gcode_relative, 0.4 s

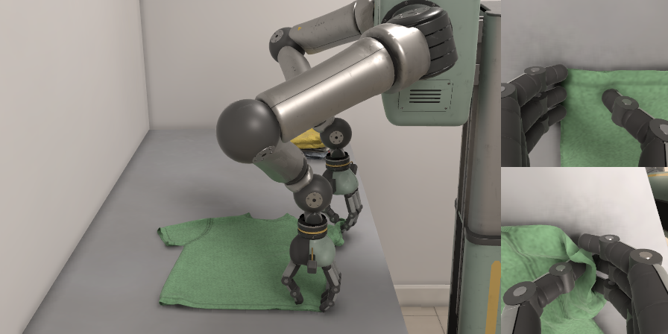R 201 -160 37, -8 2 -100, -94 34 8, 2, tips 0 -7 142, 23 4 145, 0 13 147, -23 7 145. L 259 179 19, 1 -1 -100, 100 -3 1, 34, tips 0 27 145, 23 -25 146, 0 -25 146, -23 -25 146. Base. Camera 196 1463 763, 13 -93 -33, -99 -13 -3

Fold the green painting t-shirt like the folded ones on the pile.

T1 G91 G1 X0.0 Y0.0 Z0.0 A0.0 B0.0 C0.0 S0.0
T2 G91 G1 X2.6 Y0.1 Z0.2 A0.0 B0.0 C0.0 S14.0
T2 M100 (thumb) 0.0 -15.5 -4.6
T2 M100 (index) 0.0 8.3 -0.9
T2 M100 (middle) 0.0 7.6 -1.1
T2 M100 (ring) 0.0 7.5 -1.1
